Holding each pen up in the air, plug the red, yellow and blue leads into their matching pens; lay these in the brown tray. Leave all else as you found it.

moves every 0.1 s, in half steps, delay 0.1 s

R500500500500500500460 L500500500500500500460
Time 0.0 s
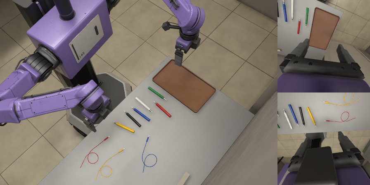C562 R450736343500600500443500418094e367688332 L535722405500600500557500582094e486661473

R500500500500514500460 L500500500500514500460
R500500500500536500460 L500500500500538500460
R500500500500564500466 L500500500500568500464
R500498502500586500500e498486509 L500500502500594500500
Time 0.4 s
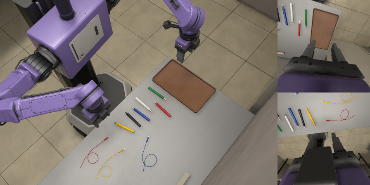C562 R450737343500600500429500430022e367686333 L535722405500600500572500569024e488662475

R500498502500602500500e499492504 L500500500500610500500
R500500500500608500500e500500500 L500500500500616500500
R500500498500602500500e498496502 L500500500500616500500
R500500500500590500500 L500500500500616500500
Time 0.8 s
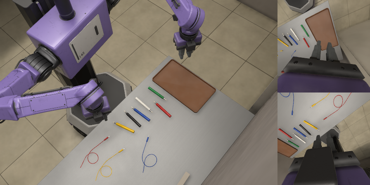C562 R450737343500600500400500492021e367685334 L535722405500600500600500499022e494665479

R500502500498568500500 L500500500500616500500
R500506498496542501500 L500500502500618500500
R497516495495526503500 L500498502500618500500e539530518
R496528491491522506500 L500500500500618500500
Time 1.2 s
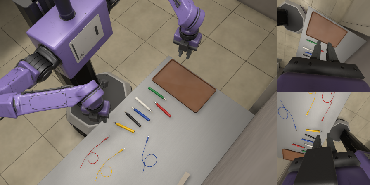C562 R450738342499600498402499518021e367682336 L535722406500600500580500440022e500669482

R495540489488528511500e521488503 L500500500500610500500
R495546485485534514500e530484506 L502500500500598500500
R495550485483538514500e538474512 L500502498500572500500
R494552483480538513500e541468517 L499508494498542498500
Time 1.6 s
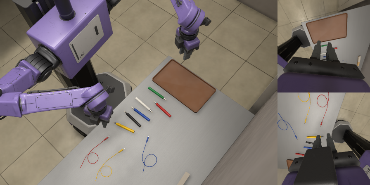C562 R449745340490599491407494537021e371679337 L535722405500600500531500405022e505674484

R494554483480538513500e545470517 L493516485497524495500
R494552483480538511500 L490526474494522491500
R494552483477538509500 L485536462492526490500
R494552483477538509500e560468530 L481546453491532488500
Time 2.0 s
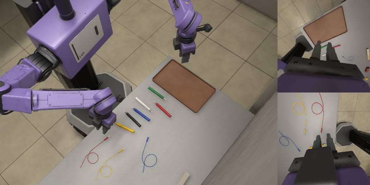C562 R448756337479596481421494561021e380674340 L533727400505600496513496401022e507676483

R495550485477536509500e570456546 L478552450489536486500
R495544487479532507500e578448562 L478554448488538484500
R495534489483524506500e567456561 L480552447488538482500
R496522491488518503500e550470548 L479552445490538482500
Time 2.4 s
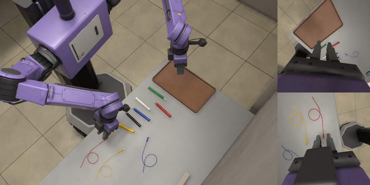C562 R447764334470592475434499575021e393666349 L529737391513598488489489401022e509679481

R497512495494510501500e529484530 L477554444492538481500
R499504496e513492513 L477554444491538479500
L477554444493538479500
L477552446493538479500
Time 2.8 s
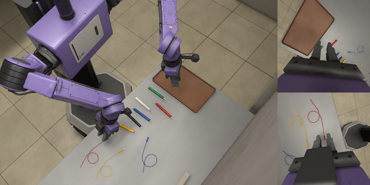C562 R447765334469591474436500577021e397664352 L526745382520596481468488406022e511683476

L477552446493538479500
L477554446495538477500e503528469
L477554446494536475500
L477554446496536474500
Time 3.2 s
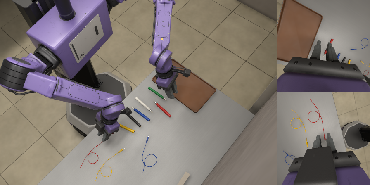C562 R447765334469591474436500577021e397665352 L522755373527592473446492417022e511687470

L480548449497532476500
L482542455498530480500
L486534466496522484500
L491524477497516488500
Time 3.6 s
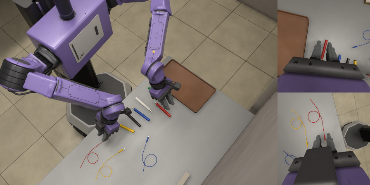C562 R447765334469591474436500577021e397665352 L518762364533588466430498428022e510691464

L495514487
L497506495499504496500
hold
hold
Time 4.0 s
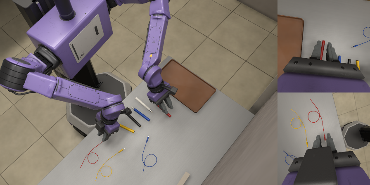C562 R447765334469591474436500577021e397665352 L517764363535587464428500431022e509692462

R500502500 L500500500
R498512500 L502510500
R498526502 L502522498e507518496
R498542502e532504505 L502540498500502500500e509524494
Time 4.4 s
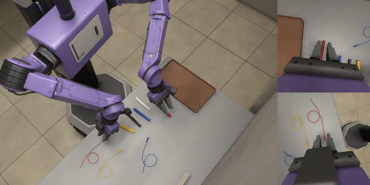C562 R447767334469591474436500577021e397665352 L518767363535587464428500431022e509693462

R500552500e542504513 L500548498
R500546500e540502515 L500544500
R500532500e530502514 L500530500
R500516500e516500509
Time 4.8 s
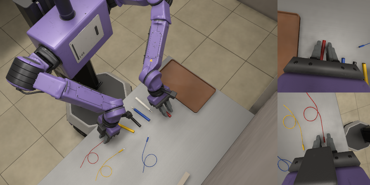C562 R447774334468591474436500577021e404665354 L518773362534587464427500432022e510696460

Re507500505
L500502500
hold
hold
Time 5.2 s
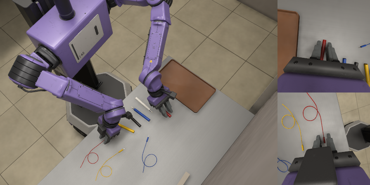C562 R447775334469591474436500577021e405665355 L518774363534587464427500432022e510697460

R500502500
R500498500e504496509
hold
hold
hold
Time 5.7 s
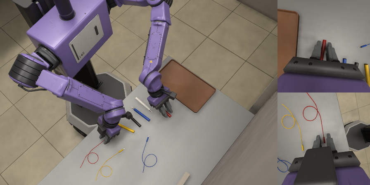C562 R447775334469591474436500577021e405665356 L518774363534587464427500432022e510697460

hold
R498498500500500500478 L500500500500500500478
L500500500
hold
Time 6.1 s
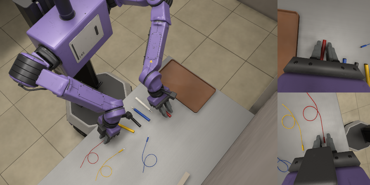C562 R447774334469591474436500577004e405664356 L518774363534587464427500432011e510697460

R500500502
R500496502 L500498500
R500490500e501492512 L500496500
R502476500500498498500e495484524 L500492500
R504462501502494498500e487476534 L500488500
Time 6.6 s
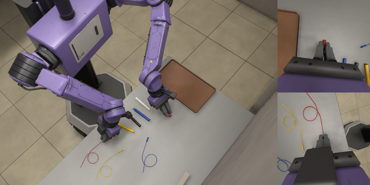C562 R447773334469592474436500577005e405663358 L518774362534587464427500432011e510696460

R507446503503486493500e471468537 L498482500498500502500
R511434504504478491500e451468529 L498476500
R515426505507472486500 L496470501497502505500
R520426506509466484500 L492464502495504505500
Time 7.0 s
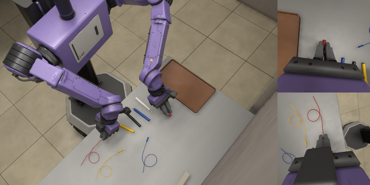C562 R448764334476593473429502570005e397658363 L518771363533587463427499432011e511695462

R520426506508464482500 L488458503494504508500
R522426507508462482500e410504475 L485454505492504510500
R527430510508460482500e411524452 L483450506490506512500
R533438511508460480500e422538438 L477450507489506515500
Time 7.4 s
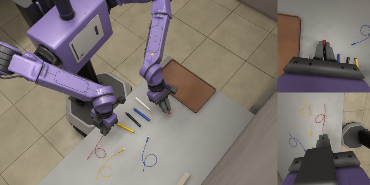C562 R453749336494597475414508550005e381658360 L515762363527586458425491434011e512692467

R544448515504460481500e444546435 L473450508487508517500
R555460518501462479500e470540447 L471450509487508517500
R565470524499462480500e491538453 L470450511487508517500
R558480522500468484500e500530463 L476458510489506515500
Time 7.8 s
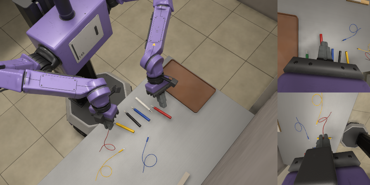C562 R460742338510597477407517531005e374665350 L511754365518585451424480438000e514691474

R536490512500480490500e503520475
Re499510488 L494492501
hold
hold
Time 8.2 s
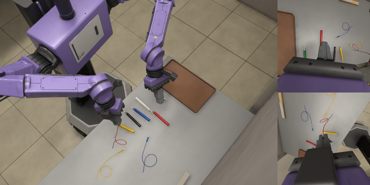C562 R466740340518596479405523520005e375668347 L508750366512584448424474440000e515691476

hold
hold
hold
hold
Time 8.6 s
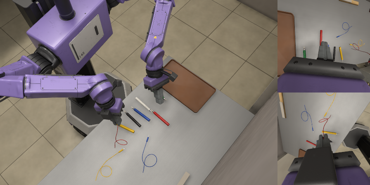C562 R466740340518596479405523520005e375668347 L508750366512584448424474440000e515691476

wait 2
R504498499500496498500 L502504498502498498522
R510496498499492496500e498516484 L504510491503498495500
R520492498498486492500e497530470 L510520481506494492500
R530490495497480488500e497540462 L514532472511492487500
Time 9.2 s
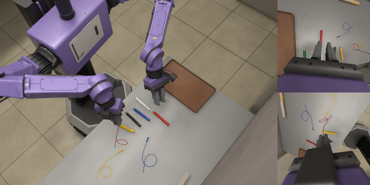C562 R468739340521595479404524516005e374670344 L509751364515585449424477439022e514691474

R541486493496472484500e497546458 L518544463514488482500
R549484491496468480500e497544462 L521550458516486480500
R553480490493464479500e499540469 L522548460516486480500
R554480492493464477500 L519542465514488480500
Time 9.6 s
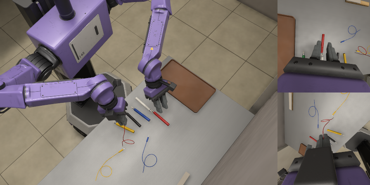C562 R476737339534592481406534498005e374677338 L512760357528587459427491432022e508692461

R554478492491464477500 L515530474511490485500
R554478492491464477500 L511520483506494490500
R554478492488464476500 L504510491503496495500
R554478494488466476500
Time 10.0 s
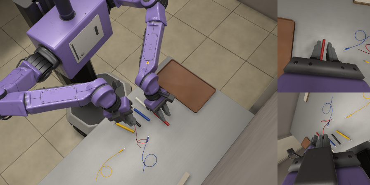C562 R485733337550586486414546475005e375682334 L514764354535587465430499428022e504694453

R548482493489470478500
R540484495490474482500
R528488498493482487500
R518490498496488491500
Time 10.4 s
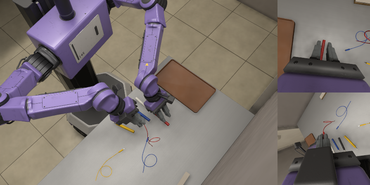C562 R493730336561579490425552459005e376685332 L514764353536587465431500428022e504694453

R510496500
hold
hold
hold
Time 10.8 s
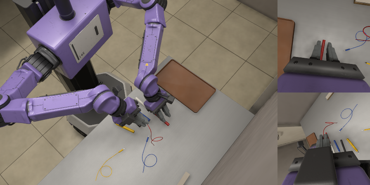C562 R494729336563577491428554457005e376686332 L514764353536587465431500428022e504694453

hold
hold
hold
L502510500
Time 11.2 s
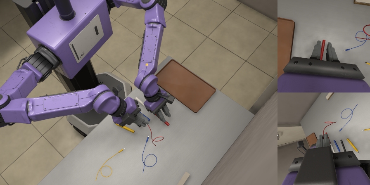C562 R494729336563577491428554457005e376686332 L514764353536587465431500428022e504694453

L502524498500502500500
L502540498
L500550498
L498544498
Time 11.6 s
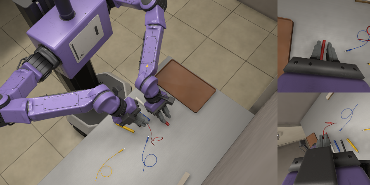C562 R494729336563577491428554457005e376686332 L515769353536587465430500429022e504697452

L500532500
hold
hold
hold
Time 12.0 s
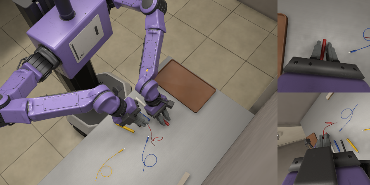C562 R494729336563577491428554457005e376686332 L515774353536587465430500429022e504698451

L500502500
hold
L500502500
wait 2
L500502500500500500478
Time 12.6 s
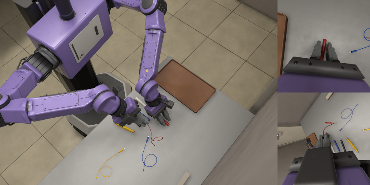C562 R494729336563577491428554457005e376686332 L515774353536587465430500429021e504698451

hold
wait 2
L500498500
L500490500
L498476500498502502500e506494509
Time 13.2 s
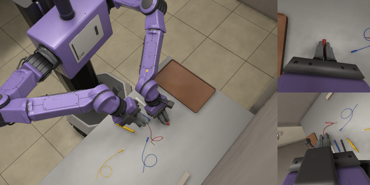C562 R494729336563577491428554457005e376686332 L515774353536587465430500429011e504698451

L494456501495504505500e513488522
L485436507490506510500e521478536
Re499506496 L474420514486510518500e526472553
R501500504 L464410521481512523500e532470569
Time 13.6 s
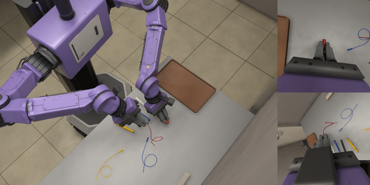C562 R494729336563577491428554457005e376686332 L513766354531587461428495431011e507694457

R505500511 L451406529478516528500e536476580
R512500524 L444404533476518532500e536484586
R519500539 L439404538477518534500e534492587
R524500554 L441404538476518532500e531500581
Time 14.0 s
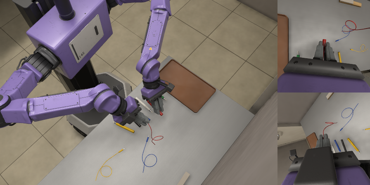C562 R495729338563577491428554457005e378685332 L505750359513584447425474439011e513691471

R527498564500498500500 L442408536476518532500
R522498563 L449420530478516528500
R514498554 L459436519483512524500
R505500540 L474454510487508517500
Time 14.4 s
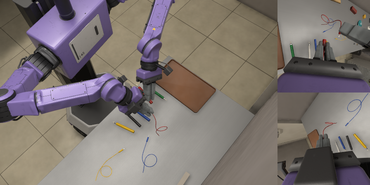C562 R500729349563577491428553456005e384679336 L495734365493576436426453452011e517692483

R499500523 L488474501
R496500511 L495488497497504505500
L500496498
hold
